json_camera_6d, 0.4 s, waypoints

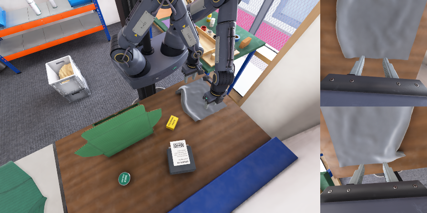R 190 -174 917, 4 51 86, -90 40 -19, 47. L 285 -10 814, 5 52 85, 90 -39 19, 47. Base. Camera 784, -4 -52 -86
{"right": {"position": [0.190, -0.174, 0.917], "rotation": [0.442, 0.758, -0.479, -0.896, 0.400, -0.194], "gripper": 0.047}, "left": {"position": [0.285, -0.010, 0.814], "rotation": [-0.438, -0.756, 0.487, 0.898, -0.395, 0.195], "gripper": 0.047}, "base": [0.000, 0.000, 0.000]}

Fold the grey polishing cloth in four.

{"right": {"position": [0.191, -0.137, 0.976], "rotation": [0.443, 0.758, -0.479, -0.895, 0.401, -0.194], "gripper": 0.047}, "left": {"position": [0.290, 0.031, 0.869], "rotation": [-0.446, -0.759, 0.475, 0.894, -0.400, 0.200], "gripper": 0.047}, "base": [0.000, 0.000, 0.000]}
